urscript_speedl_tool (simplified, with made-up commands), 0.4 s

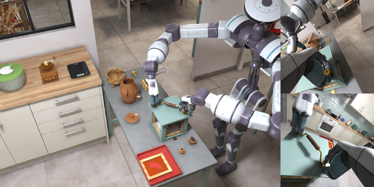R 82 1287 1374, 0 100 0, 2 0 -100, 11, tips 30 43 152, 33 71 153, 8 78 155. L 302 1288 1278, -1 100 -2, 56 -1 -83, 17, tips 21 -40 152, 34 -78 154, 8 -77 154. Base. Camera 1514, -1 66 75, 100 1 0

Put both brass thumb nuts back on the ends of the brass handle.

right: speedl(in_tool([-0.003, -0.001, -0.002, 0.01, 0.00, -1.60]), a=5)
right: rq_move(254)
right: set_thumb([-0.008, -0.003, 0.000])
right: set_index([0.000, 0.005, 0.001])
right: set_middle([0.001, -0.004, -0.005])
left: speedl(in_tool([0.000, 0.000, 0.002, 0.02, -0.01, 1.60]), a=5)
left: rq_move(250)
left: set_thumb([0.000, 0.000, 0.000])
left: set_index([0.000, 0.000, 0.000])
left: set_middle([0.000, 0.000, 0.000])
set_base([0.000, 0.000, 0.000])
